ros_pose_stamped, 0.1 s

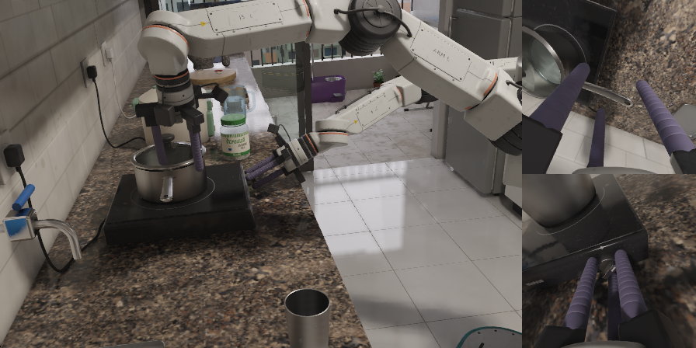R 679 396 39, 63 65 -42, 77 -48 41, 31. L 585 692 222, 12 -14 -98, -96 23 -15, 80. Camera -175 1346 595, 60 -70 -39, -77 -63 -7
right_pose: {position: {x: 0.6788, y: 0.3963, z: 0.0388}, orientation: {x: -0.677, y: -0.501, z: -0.531, w: 0.089}}
right_gripper: {position: 0.0315}
left_pose: {position: {x: 0.5849, y: 0.6919, z: 0.2220}, orientation: {x: -0.612, y: 0.786, z: -0.092, w: 0.003}}
left_gripper: {position: 0.0804}

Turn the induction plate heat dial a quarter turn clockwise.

right_pose: {position: {x: 0.6784, y: 0.3972, z: 0.0381}, orientation: {x: -0.735, y: -0.403, z: -0.508, w: 0.200}}
right_gripper: {position: 0.0201}
left_pose: {position: {x: 0.5849, y: 0.6926, z: 0.2215}, orientation: {x: -0.612, y: 0.786, z: -0.092, w: 0.003}}
